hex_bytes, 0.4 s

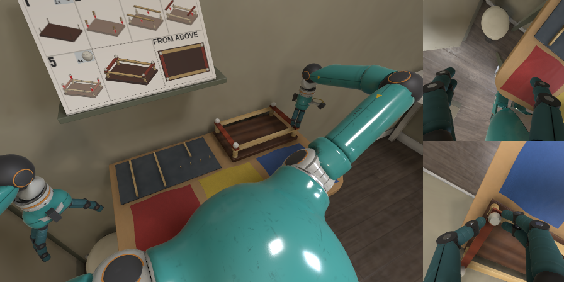R 372 616 755, 1 100 0, -55 1 -83, 27, tips 0 -22 145, 12 22 146, -12 22 146. L -376 535 239, 0 100 1, 60 -1 80, 126, tips 0 75 145, 12 -74 147, -12 -74 147. Base. Camera 719, -2 69 72, 100 3 0

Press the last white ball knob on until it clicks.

8037FE826800800800CC68008198008007E18018007DD7F9800800800800800800000800800800800800800800800800800800800
